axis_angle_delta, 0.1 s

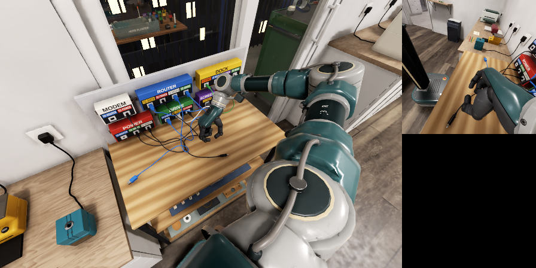R 344 -373 133, -40 15 -90, 33 94 0, 8, tips 18 31 106, 18 64 108, 6 44 75, -10 40 66, -21 39 60. Base. Head -46 52. Camera 105 -60 672, 43 -44 -79, -72 -70 0

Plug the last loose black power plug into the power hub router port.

position: -0.5 -0.2 -1.2; rotation: -0.02 0.06 1.00 9.5; thumb: 0.0 0.0 0.0; index: 0.0 0.0 0.0; middle: 0.0 0.0 0.0; ring: 0.0 0.0 0.0; little: 0.0 0.0 0.0
base: 0.0 0.0 0.0
